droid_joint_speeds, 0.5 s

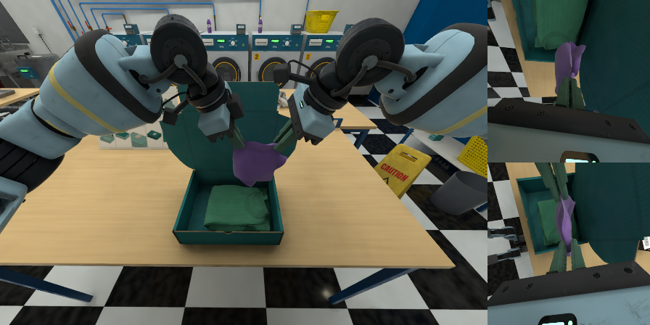R joints 124 38 -76 106 -82 80 -22, 504 -84 290, 22 39 -89, 97 -1 24, 10. L joints 118 23 -67 99 -92 88 -17, 510 12 291, 22 -37 -90, 97 0 24, 3. Torso joints 419. Base. Head 0 42. Camera 190 1 513, 74 0 -67, 0 -100 0

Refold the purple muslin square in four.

[0.00, 0.00, 0.00, 0.00, 0.00, 0.00, 0.01, 0.99, 0.00, 0.01, 0.00, 0.01, 0.00, 0.00, 0.00, 1.00, 0.000, 0.002, -0.140, -0.003, 0.00, 0.00]
